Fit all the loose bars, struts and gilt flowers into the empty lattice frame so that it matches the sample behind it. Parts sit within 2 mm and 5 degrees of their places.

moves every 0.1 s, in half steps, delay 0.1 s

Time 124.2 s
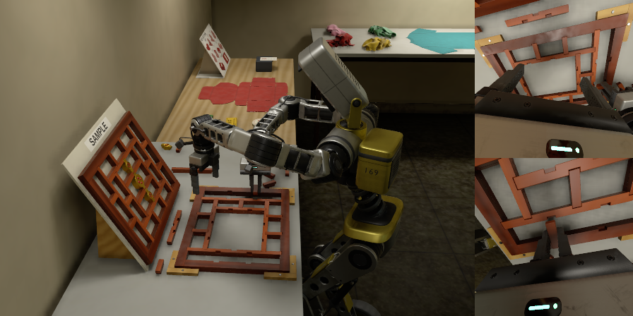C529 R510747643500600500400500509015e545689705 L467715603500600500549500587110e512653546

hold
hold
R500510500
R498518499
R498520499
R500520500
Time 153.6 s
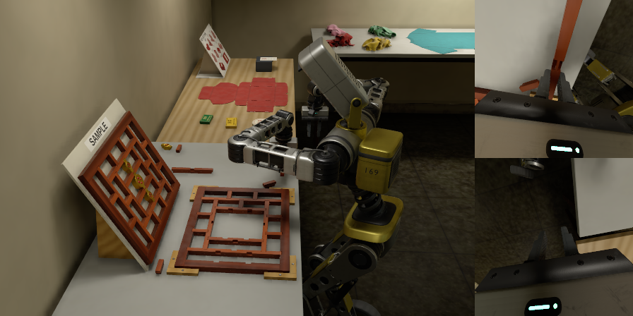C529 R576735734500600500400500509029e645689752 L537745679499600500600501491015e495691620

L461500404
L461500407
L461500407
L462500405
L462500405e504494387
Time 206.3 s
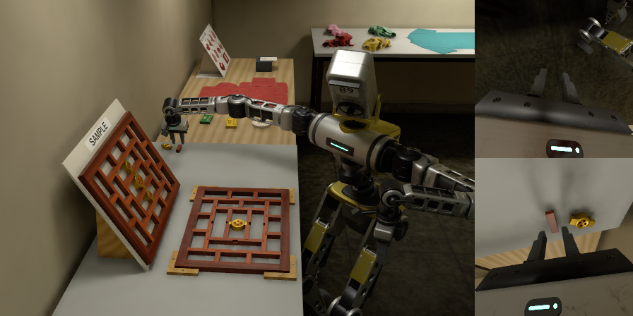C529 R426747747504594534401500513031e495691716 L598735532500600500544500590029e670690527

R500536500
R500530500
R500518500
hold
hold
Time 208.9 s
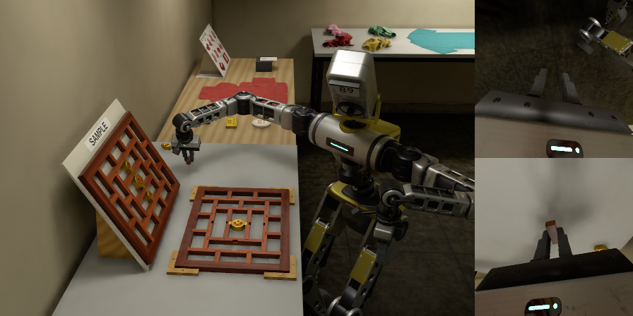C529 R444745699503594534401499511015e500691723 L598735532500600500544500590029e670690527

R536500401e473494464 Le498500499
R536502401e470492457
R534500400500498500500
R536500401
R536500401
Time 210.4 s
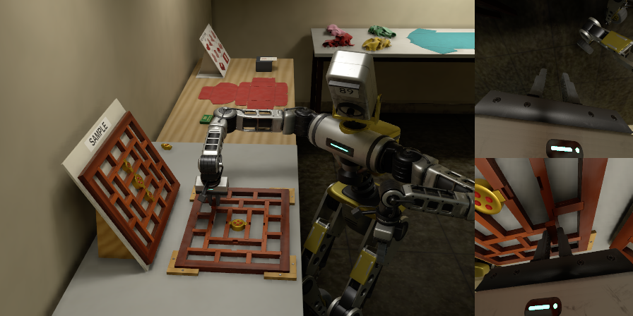C529 R473745617503594535400500509015e482686669 L598735532500600500544500590029e669690527

R536502401e521504407
R534500400
R536500401
R536502404
R532500413499498502500
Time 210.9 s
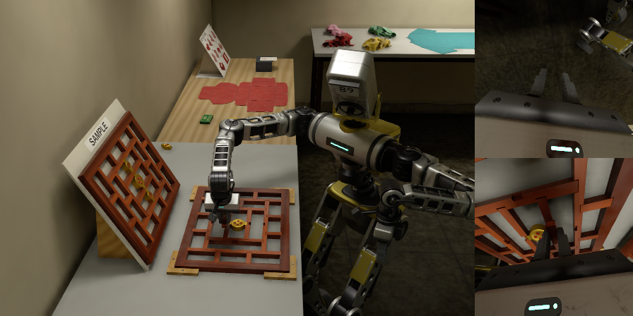C529 R483745590504594535400501509015e489687642 L598735532500600500544500590029e670690527

R526500424
R518500443
R513500460
R508502476
R504504488
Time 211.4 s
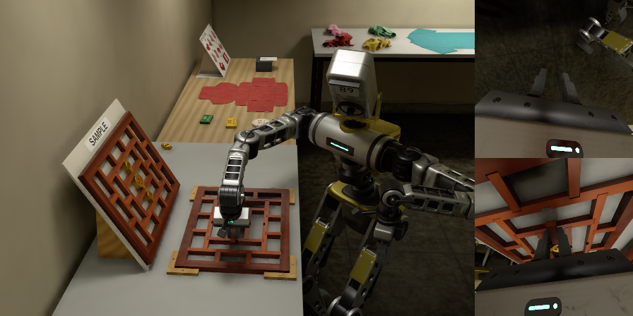C529 R490745571503594534400500508015e502689623 L598735532500600500544500590029e670690527

R501504496
R498504499
R498504499
hold
R500502500
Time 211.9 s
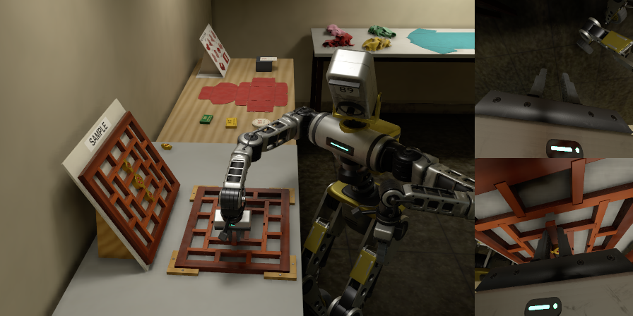C529 R491746570503594534400500508015e504689621 L598735532500600500544500590029e670690527

hold
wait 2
R500508500
R502518501
R502522501
R500520500
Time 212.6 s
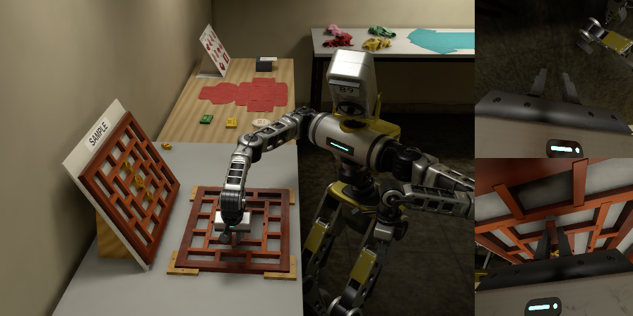C529 R491748570503594534400500508015e504690621 L598735532500600500544500590029e670690527

R500518500
R500518500
R500518500
R500516500
hold
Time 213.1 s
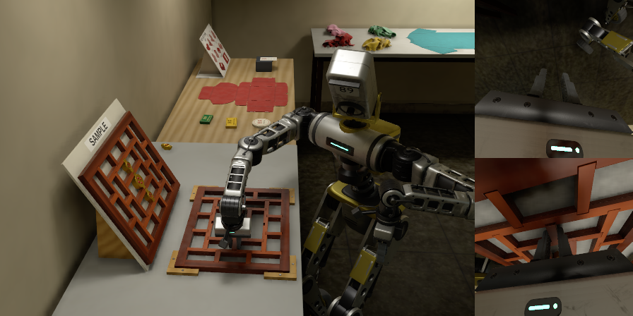C529 R491753570503594534400500508015e505693621 L598735532500600500544500590029e670690527

hold
R500506500500500500514
hold
hold
hold
R500502500
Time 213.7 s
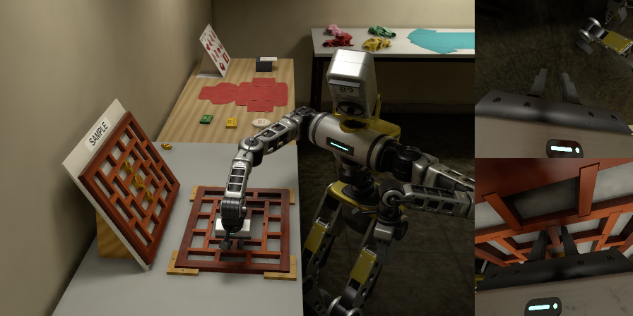C529 R491754570503594534400500508029e505694621 L598735532500600500544500590029e670690527

hold
hold
hold
R500476500
R499456502
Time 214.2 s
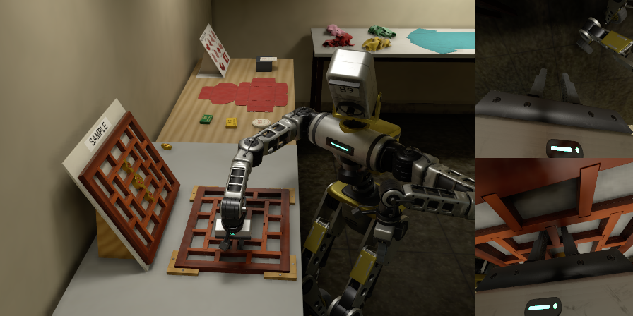C529 R491754570503594534400500508029e505694621 L598735532500600500544500590029e670690527

R496454512500504500500
R489466527497508500506
R478482548493514499500
R470494565492522501505
R465500582489528501500
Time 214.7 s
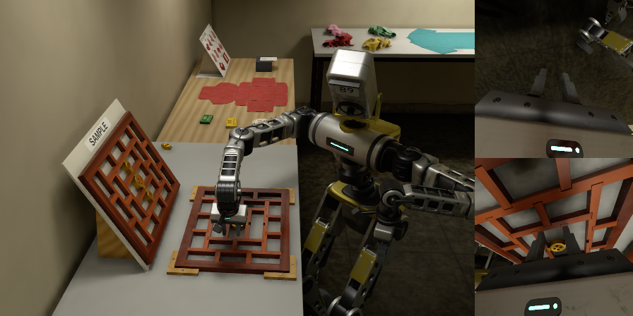C529 R487745578505595531401500516040e497688630 L598735532500600500544500590029e670690527

R462500592488530503506
R458500597488530503500
R458500597489530504500
R459500595489532504500
R458500594489532504500
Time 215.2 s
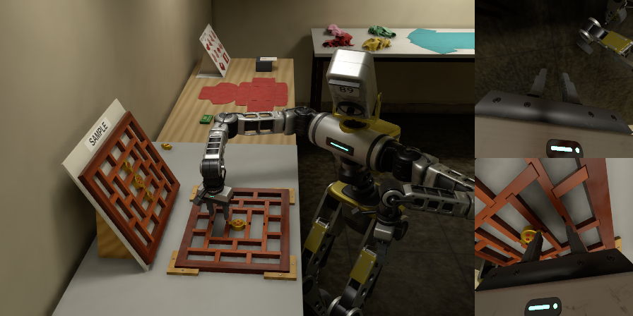C529 R476745603508598517410499543046e483687662 L598735532500600500544500590029e670690527

R457500595489530507500
R458500597489530507500
R459500595489530507500e519494603
R459500595491532508500e525498598
R459500595493532509500e532504593
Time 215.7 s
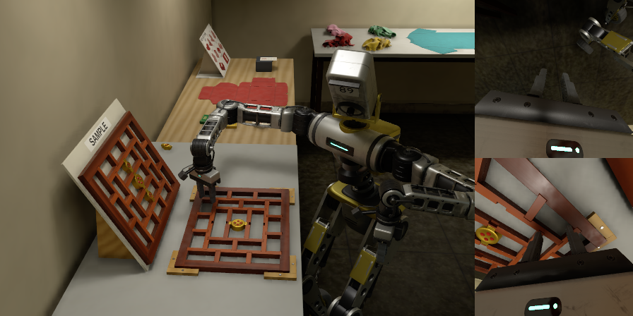C529 R465745629504600504427500568046e484687693 L598735532500600500544500590029e670690527

R458500597493530509500
R457500595493530509500
R457500595494530511500
R458500597494530511500
R459500595493532512500
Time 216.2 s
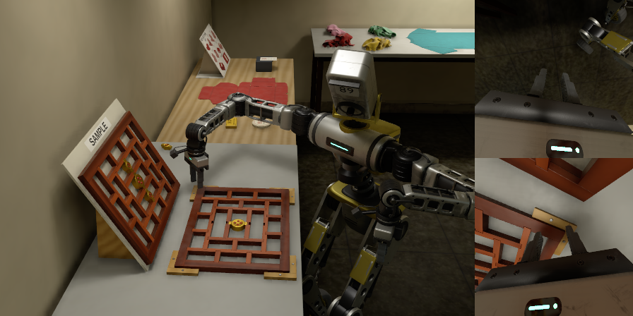C529 R453745656495600497450500587046e495689716 L598735532500600500544500590029e670690527

R459500595495532514500
R459500595497530513500
R457500595497530513500
R457500595497532513500
R458500597497532513500
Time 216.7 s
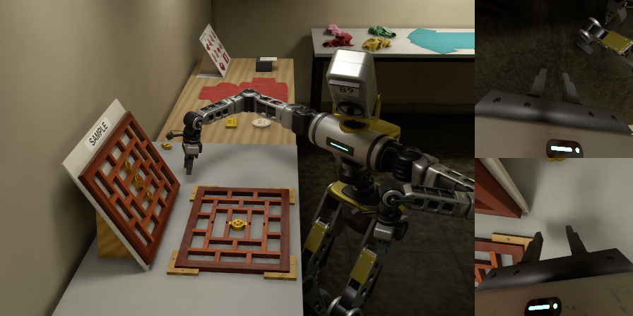C529 R441745682482598496478500598046e506690729 L598735532500600500544500590029e670690527

R458500597500530513500
R459500595500530513500e521506516
R459500595500532513500e519508512
R457498595502532514500e512504507
R458498594502530514500e508500503
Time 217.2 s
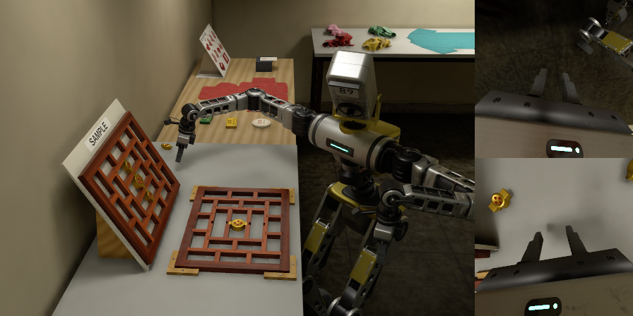C529 R430745709470595502508500600046e513692735 L598735532500600500544500590029e669691527

R459500595503530515500e503500500
R458500597505532514500e496500495
R457500595505532514500
R459500592505530514500
R464500583506526512500
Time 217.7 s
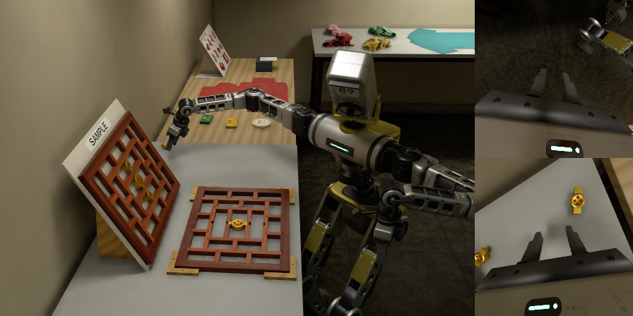C529 R418745735460590516537500593046e512692734 L598735532500600500544500590029e670691527

R468500571505524509500
R474500553505518506500
R482500537504512505500
R488502521502508504500
R493506512
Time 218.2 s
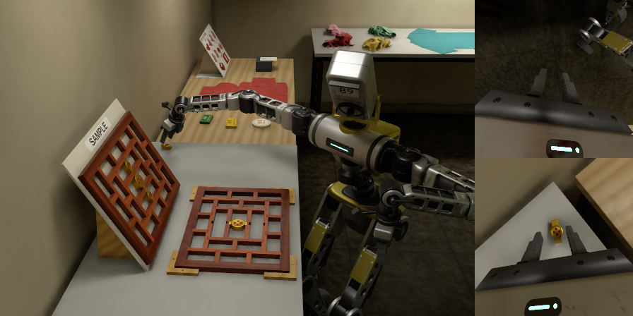C529 R411745751458587526553500585046e506692729 L598735532500600500544500590029e670691527

R496508505502502501500
R499506502
R500504500
hold
hold
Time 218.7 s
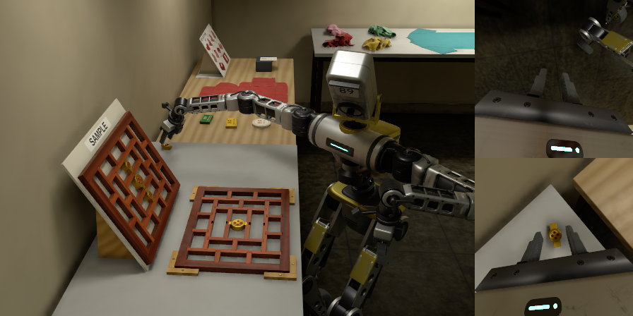C529 R411746752458586527554500584046e505692728 L598735532500600500544500590029e670691527

hold
R500516500
R500532500
R500536500
R500530500
R500518500
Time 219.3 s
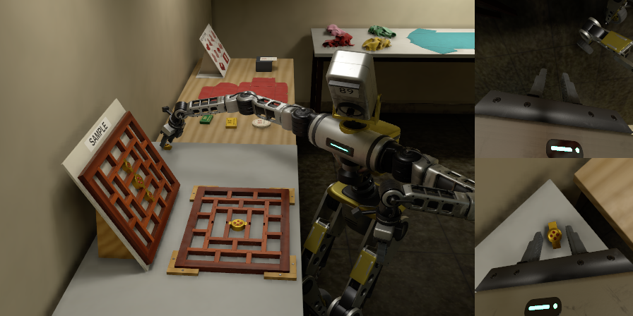C529 R411752752458587527554500584046e504692728 L598735532500600500544500590029e669691527

hold
hold
R501500498500500500460
R500500500500500500460
R500500500500500500460
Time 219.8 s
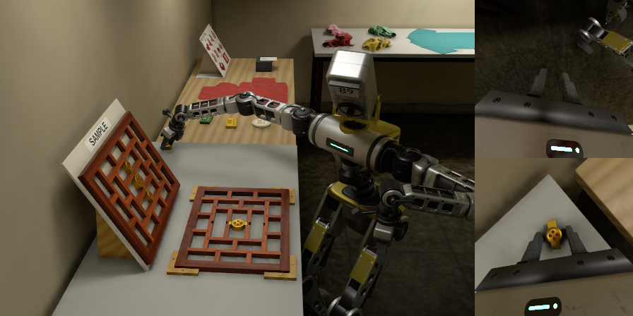C529 R411754752458586527554500584032e504693727 L598735532500600500544500590029e669691527

R500500500500500500490
R500500500500500500490
R500500500500500500490
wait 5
R500476500
R501454498
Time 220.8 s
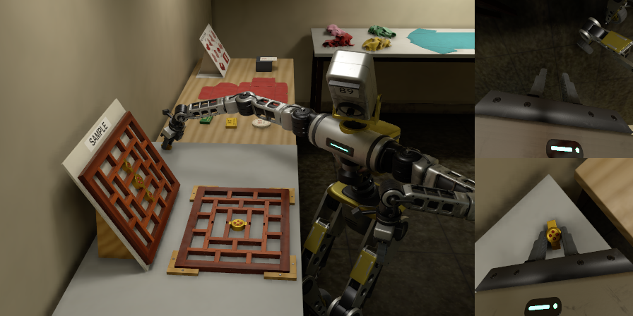C529 R411754752458586527554500584028e504693727 L598735532500600500544500590029e669691527

R507456488500498500500
R511468473
R518482453500496500500
R529496434500494500500
R535500418500492500500
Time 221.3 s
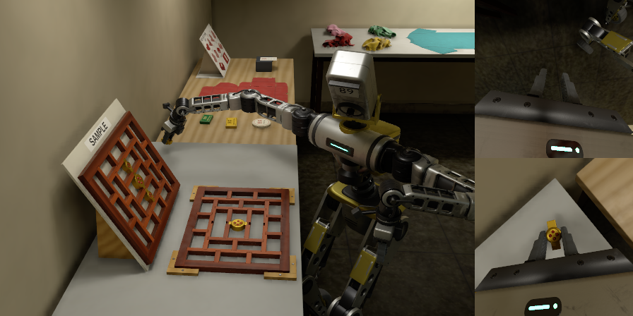C529 R413745746457586526552500585028e509691732 L598735532500600500544500590029e669691527

R538502408498492499500
R542502403498492499500
R543502402498490499500
R543502402500490497500
R542502403500492497500e497504500
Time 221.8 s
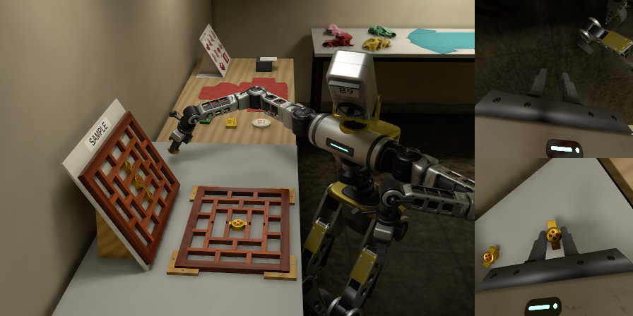C529 R424745721455586523545500589028e515690736 L598735532500600500544500590029e669691527

R540502402498492499500e491506495
R540500402500490500500e486502492
R542500403500490500500e480500487
R542502403498492499500e475502480
R542502403498492499500e468504476
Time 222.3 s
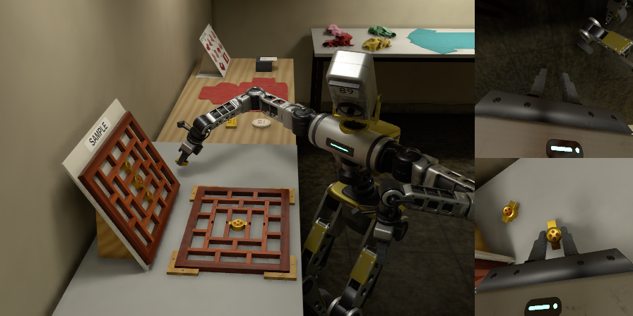C529 R436745695453586519538500593028e513691735 L598735532500600500544500590029e669691527

R540500402500490500500
R539500404500490500500
R542502403500492497500
R542502403501492498500
R542500403500492500500
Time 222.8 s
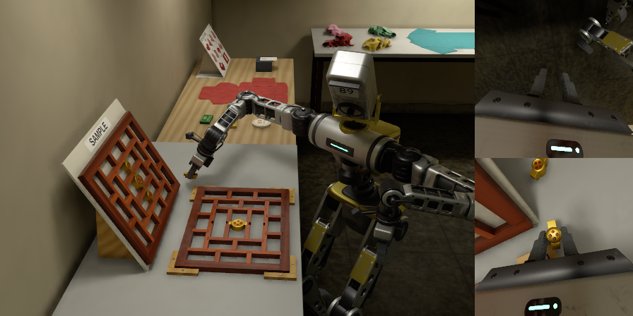C529 R447745668452587515530500595028e503692726 L598735532500600500544500590029e669691527

R541500405500490500500e454500439
R541500405500490500500e454498432
R540500402498492499500e456500423
R542500403498492499500
R542500403500490500500
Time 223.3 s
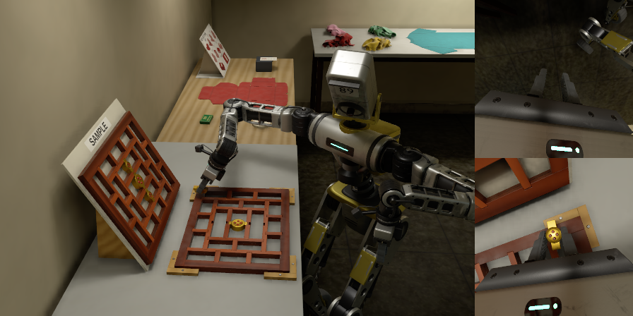C529 R458745641451586511522500598028e490693707 L598735532500600500544500590029e670690527

R542502403500490500500
R542500403500490500500
R539500407500492500500e484498407
R536500414500492500500
R532498426497492500500
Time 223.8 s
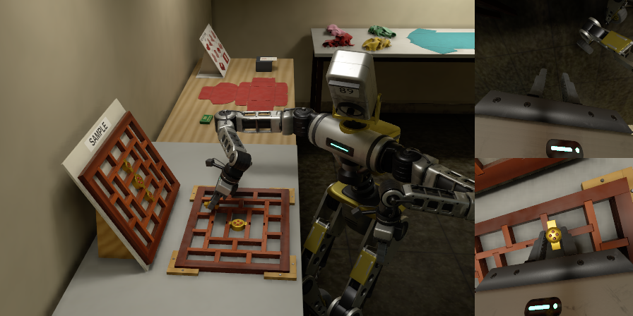C529 R470745615450586507514500599028e483694682 L598735532500600500544500590029e669691527

R526500444498494499500
R517500462
R510500477500498500500
R505500486
R502502494
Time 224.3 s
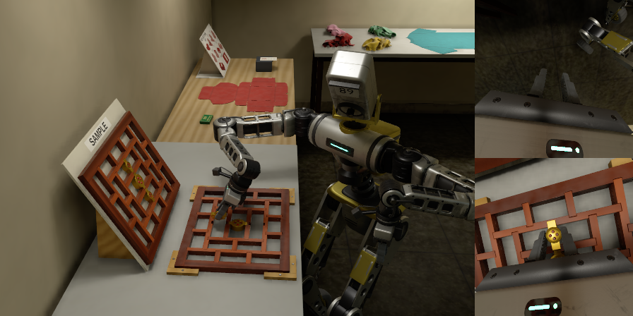C529 R476745601450587505509500600028e483695667 L598735532500600500544500590029e669691527

R501504498
R500504500
R500504500
hold
hold
